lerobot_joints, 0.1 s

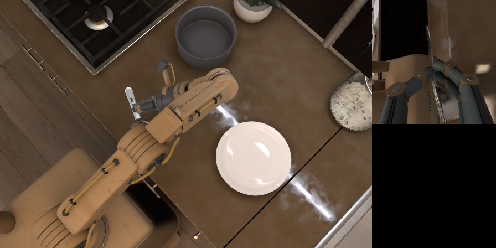R joints 0 64 47 -23 147 -45, 346 125 140, -62 54 -57, 68 1 -73, 0, tips 0 -6 121, 10 5 123, -10 6 123. Torso joints 518. Camera 238 -154 985, 19 20 -96, 73 -69 0
{"j1.pos": -0.2, "j2.pos": 64.2, "j3.pos": 46.6, "j4.pos": -23.3, "j5.pos": 146.7, "j6.pos": -44.7, "grip.pos": 0, "thumb_x.pos": 0.0, "thumb_y.pos": -5.6, "thumb_z.pos": 121.3, "index_x.pos": 9.7, "index_y.pos": 4.6, "index_z.pos": 122.7, "middle_x.pos": -9.7, "middle_y.pos": 5.8, "middle_z.pos": 123.1, "t1.pos": 517.8}

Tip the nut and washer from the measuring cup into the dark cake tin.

{"j1.pos": 5.0, "j2.pos": 64.5, "j3.pos": 45.9, "j4.pos": -7.2, "j5.pos": 138.0, "j6.pos": -32.8, "grip.pos": 0, "thumb_x.pos": 0.0, "thumb_y.pos": 13.5, "thumb_z.pos": 110.1, "index_x.pos": 9.7, "index_y.pos": -11.6, "index_z.pos": 113.9, "middle_x.pos": -9.7, "middle_y.pos": -12.1, "middle_z.pos": 113.1, "t1.pos": 517.8}
